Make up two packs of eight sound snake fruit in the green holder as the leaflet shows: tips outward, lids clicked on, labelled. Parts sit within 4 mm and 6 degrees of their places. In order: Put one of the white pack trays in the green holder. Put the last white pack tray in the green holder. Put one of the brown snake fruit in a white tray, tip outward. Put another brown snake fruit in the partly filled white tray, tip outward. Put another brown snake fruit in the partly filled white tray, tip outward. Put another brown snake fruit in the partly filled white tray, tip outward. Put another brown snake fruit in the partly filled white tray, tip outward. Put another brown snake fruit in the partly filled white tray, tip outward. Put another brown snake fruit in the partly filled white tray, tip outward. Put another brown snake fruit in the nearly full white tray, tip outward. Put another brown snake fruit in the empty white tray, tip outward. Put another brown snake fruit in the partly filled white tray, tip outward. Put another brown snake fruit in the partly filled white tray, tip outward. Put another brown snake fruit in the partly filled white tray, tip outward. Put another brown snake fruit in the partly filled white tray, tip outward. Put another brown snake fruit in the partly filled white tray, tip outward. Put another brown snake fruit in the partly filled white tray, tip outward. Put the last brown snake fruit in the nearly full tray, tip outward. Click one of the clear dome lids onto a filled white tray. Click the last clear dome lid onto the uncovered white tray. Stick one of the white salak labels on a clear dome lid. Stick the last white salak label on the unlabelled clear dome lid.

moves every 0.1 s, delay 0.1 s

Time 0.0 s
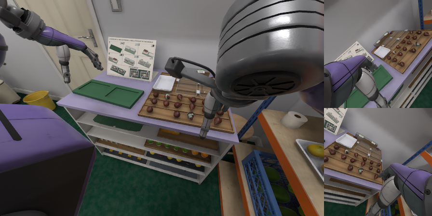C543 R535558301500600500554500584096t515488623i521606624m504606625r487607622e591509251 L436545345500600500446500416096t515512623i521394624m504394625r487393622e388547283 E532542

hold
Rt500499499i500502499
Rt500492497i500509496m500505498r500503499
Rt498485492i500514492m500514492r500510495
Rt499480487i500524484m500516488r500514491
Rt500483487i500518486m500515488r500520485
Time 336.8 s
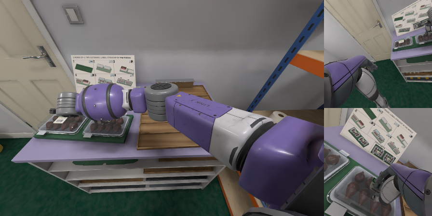C543 R430609345500600500509500600031t515524624i525570624m506571624r490540564e503554315 L369545217500600501556501417096t515512623i521394624m504394625r487393622e401559162 E466542

Rt500487500i498510500m500514499
Rt500497500i500497501m501505500r500500501
Rt500502501i500491502m501497501
Rt500503501i501491502m500491502
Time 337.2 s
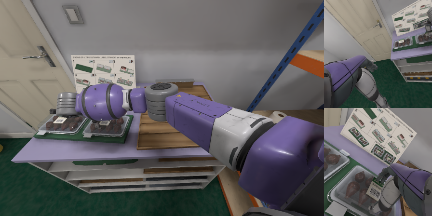C543 R430609345500600500509500600065t516507623i523585624m506589623r490540565e503554315 L369545217500600501556501417096t515512623i521394624m504394625r487393622e401559162 E466542

Rt499507501i500492501m500490502
Rt500507500i500492500
R500502499499500500500t500506500i500492500
Rt500503500m500497500
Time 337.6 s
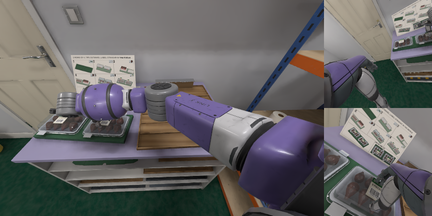C543 R430609345500600501509499600049t515514624i524577625m506580625r490540566e503554315 L369545217500600501556501417096t515512623i521394624m504394625r487393622e401559162 E466542

hold
Ri500499500m500497500
R500499499i500500499e500496502
R499496497498500500500
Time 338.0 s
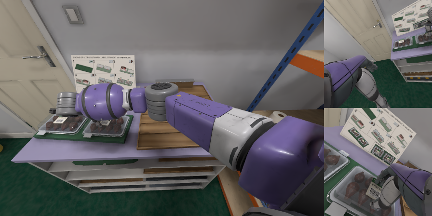C543 R430609345500600500509500600045t515516624i524575626m506577625r490540566e503553315 L369545217500600501556501417096t515512623i521394624m504394625r487393622e401559162 E466542

R499494493496500501500i500501500
R499494488493500501500i500503500m500501500
R499496486491500501500
R499498485490500500500i500502500
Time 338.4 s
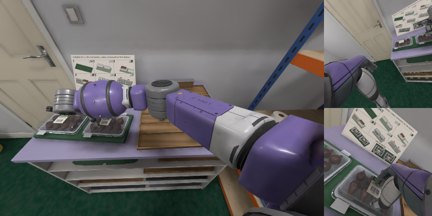C543 R430606341499600493509507599046t515516624i524577625m506577625r490540566e504552316 L370545217500600501556501417096t515512623i521394624m504394625r487393622e401558162 E466542

R499499487490500500500
R499499490491500501500
R500502494
R500505497498500500500
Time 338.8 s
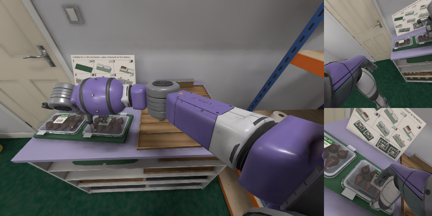C543 R429606336498598480509520598047t515516624i524578625m506578625r490540566e504553316 L370545217500600501556501417096t515512623i521394624m504394625r487393622e401558162 E466542

R500504499
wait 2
R500501500
R500500500t500497500i500503500m500503500
R500493500t500492500i500510500m500509500
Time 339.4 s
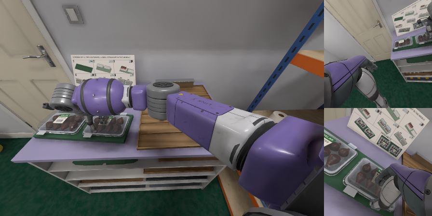C543 R429607335498598479509521597047t515515624i524578625m506578625r490540566e504553316 L370545217500600501556501417096t515512623i521394624m504394625r487393622e401558162 E466542

R500484501t500489500i500515500m500511500
R500477505504500500500i500509500
R501474508507500499500i500503500
R501468511509500499500i500499500e499480504
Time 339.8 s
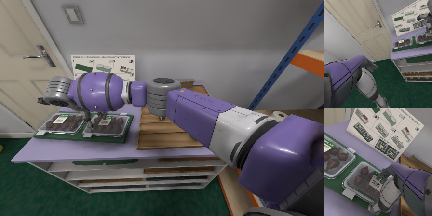C543 R429598337498599485509516598069t515505624i524591625m506589625r490540566e504549317 L370545217500600501556501417096t515512623i521394624m504394625r487393622e401558162 E466542

R501464511509500499500e500476504
R501460507506500499500i500499500
R500460502
R500467500
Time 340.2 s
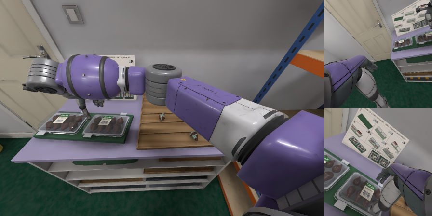C543 R430582340499600493509507599070t515504624i524590625m506589625r490540566e503540318 L370545217500600501556501417096t515512623i521394624m504394625r487393622e401559162 E466542

R500476500
R500487500
hold
hold
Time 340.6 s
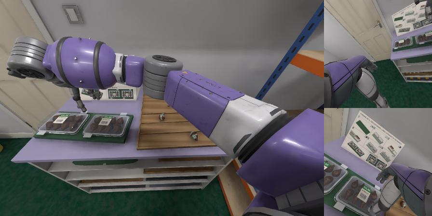C543 R430575340500600493509507599070t515504624i524589625m506589625r490540566e503536318 L370545217500600501556501417096t515512623i521394624m504394625r487393622e401559162 E466542

hold
hold
hold
hold
